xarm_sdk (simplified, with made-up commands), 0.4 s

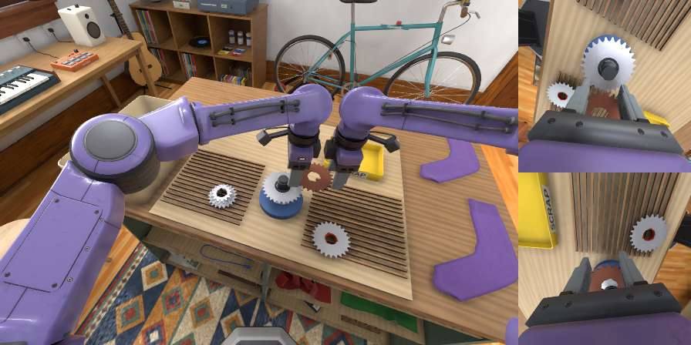R 504 -203 970, 1 -2 -100, -100 7 -1, 51. L 512 -92 969, -1 3 -100, 100 -7 -1, 51. Base. Head 0 50. Camera 127 0 1432, 64 0 -77, 0 -100 0
right.set_servo_cartesian([504.4, -203.2, 969.8, -179.5, -1.3, -93.8])
right.set_gripper_position(465)
left.set_servo_cartesian([512.3, -92.1, 969.2, -179.5, -1.9, 86.0])
left.set_gripper_position(462)
base.move(0.0, 0.0, 0.0)
head.move(-0.1, 49.9)

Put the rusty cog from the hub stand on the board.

right.set_servo_cartesian([491.9, -273.0, 951.2, -179.8, 0.0, -93.7])
right.set_gripper_position(454)
left.set_servo_cartesian([498.0, -177.3, 950.8, -179.7, -0.2, 86.2])
left.set_gripper_position(450)
base.move(0.1, 0.0, 0.0)
